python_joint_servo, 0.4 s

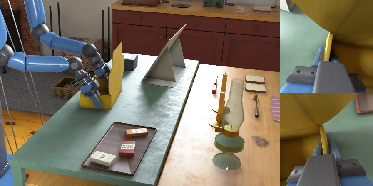R joints -18 1 86 -12 -56 22, 545 -108 26, 54 0 -84, 0 -100 0, 28. L joints -16 1 85 -10 -56 19, 548 117 25, 53 0 -85, 0 -100 -1, 25. Torso joints 767. Base. Camera 1001 -1732 819, -15 91 -40, 98 17 3
right.servo_j([-0.307, 0.020, 1.498, -0.205, -0.977, 0.377])
right.gripper.move(0.028)
left.servo_j([-0.277, 0.025, 1.491, -0.182, -0.978, 0.336])
left.gripper.move(0.025)
torso.move(0.767)
base.move(0.000, 0.000, 0.000)

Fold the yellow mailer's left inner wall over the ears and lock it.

right.servo_j([-0.309, 0.007, 1.600, -0.200, -1.058, 0.360])
right.gripper.move(0.030)
left.servo_j([-0.283, 0.007, 1.594, -0.183, -1.044, 0.330])
left.gripper.move(0.030)
torso.move(0.768)
base.move(0.000, 0.000, 0.001)
